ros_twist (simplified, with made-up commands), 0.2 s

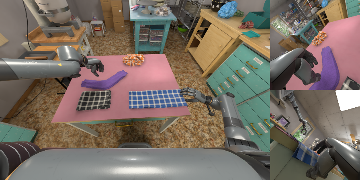R 482 -373 105, 34 72 -60, 27 54 80, 66, tips 16 6 124, 27 88 125, 6 88 124, -16 88 121. L 579 245 265, 2 -1 -100, -94 33 -2, 30, tips 16 -24 124, 26 -70 125, 6 -70 124, -15 -70 121. Base. Head 0 54. Camera 123 0 696, 58 0 -81, 0 -100 0

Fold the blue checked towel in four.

right_twist: {linear: {x: 0.001, y: 0.021, z: 0.000}, angular: {x: 0.00, y: 0.00, z: 0.00}}
right_gripper: {position: 0.066}
right_thumb: {thumb_x: 0.000, thumb_y: 0.000, thumb_z: 0.000}
right_index: {index_x: 0.000, index_y: 0.000, index_z: 0.000}
right_middle: {middle_x: 0.000, middle_y: 0.000, middle_z: 0.000}
right_ring: {ring_x: 0.000, ring_y: 0.000, ring_z: 0.000}
left_twist: {linear: {x: 0.000, y: 0.000, z: 0.000}, angular: {x: 0.00, y: 0.00, z: 0.00}}
left_gripper: {position: 0.029}
left_thumb: {thumb_x: 0.000, thumb_y: 0.000, thumb_z: 0.000}
left_index: {index_x: 0.000, index_y: 0.000, index_z: 0.000}
left_middle: {middle_x: 0.000, middle_y: 0.000, middle_z: 0.000}
left_ring: {ring_x: 0.000, ring_y: 0.000, ring_z: 0.000}
cmd_vel: {linear: {x: 0.000, y: 0.000}, angular: {z: 0.00}}
head: {pan: 0.00, tilt: 0.00}
